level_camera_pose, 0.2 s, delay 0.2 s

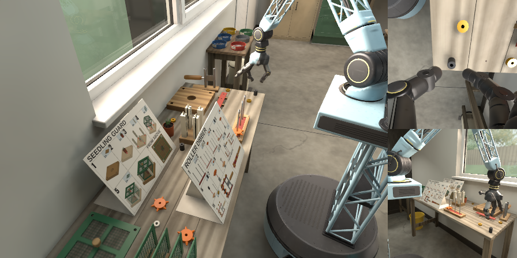R 371 748 1455, 0 100 -1, -94 0 34, 36, tips 0 -31 176, 30 125 157, 0 28 178, -30 123 159. Camera 877, -2 61 79, 100 3 0
R593687614500600499406500534036t500500500i500500500m500500500r500500500

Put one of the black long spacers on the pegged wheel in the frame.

R595698619500600500406500534036r500502498
